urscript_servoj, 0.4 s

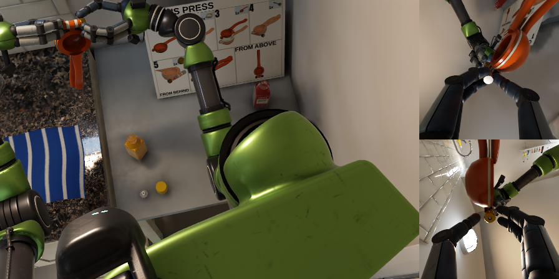R joints 21 12 100 84 -53 -145, 632 -197 483, 29 92 27, -96 27 9, 28, tips 0 -24 145, 12 21 147, -12 22 147. L joints -15 42 83 39 -85 -111, 649 -137 501, -25 -92 -29, 81 -4 -58, 4, tips 0 13 145, 12 -7 146, -12 -9 145. Torso joints 819. Base. Camera 8 -57 1347, 26 -20 -94, -61 -79 0
servoj([0.3688, 0.2045, 1.7398, 1.4713, -0.9237, -2.5377]) # right
rq_move(198) # right
set_thumb([0.000, -0.024, 0.145]) # right
set_index([0.012, 0.021, 0.147]) # right
set_middle([-0.012, 0.022, 0.147]) # right
servoj([-0.2566, 0.7285, 1.4404, 0.6777, -1.4871, -1.9429]) # left
rq_move(246) # left
set_thumb([0.000, 0.013, 0.145]) # left
set_index([0.012, -0.007, 0.146]) # left
set_middle([-0.012, -0.009, 0.145]) # left
set_torso([0.819])
set_base([0.000, 0.000, 0.0000])

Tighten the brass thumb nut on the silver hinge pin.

servoj([0.3622, 0.1901, 1.7283, 1.5778, -0.8592, -2.7222]) # right
rq_move(199) # right
set_thumb([0.000, -0.022, 0.145]) # right
set_index([0.012, 0.022, 0.147]) # right
servoj([-0.2610, 0.7550, 1.4220, 0.6390, -1.5674, -1.8508]) # left
rq_move(255) # left
set_thumb([0.000, -0.005, 0.136]) # left
set_index([0.012, 0.005, 0.140]) # left
set_middle([-0.012, 0.009, 0.136]) # left
set_base([0.000, 0.000, -0.0001])
